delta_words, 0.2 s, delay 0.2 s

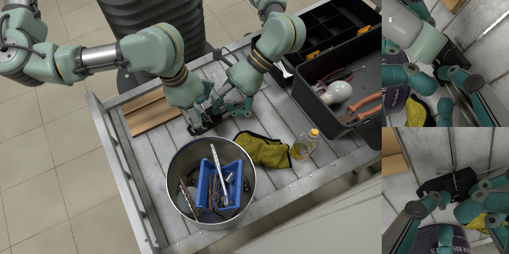R -53 597 327, 22 97 -7, 94 -23 -25, 10, tips 0 0 147, 17 10 108, -17 9 108. L -4 608 338, -65 64 -40, -27 29 92, 11, tips 0 -3 145, 16 -10 108, -16 -10 109. Base. Camera 643, -11 90 43, 99 12 0

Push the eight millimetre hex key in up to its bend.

R right 3 down 12 near 7 tipaway 0 open 1i500500500m500500500 L right 1 down 10 away 1 tipaway 1 open 8t500519509i500499500m500500500 B500500500
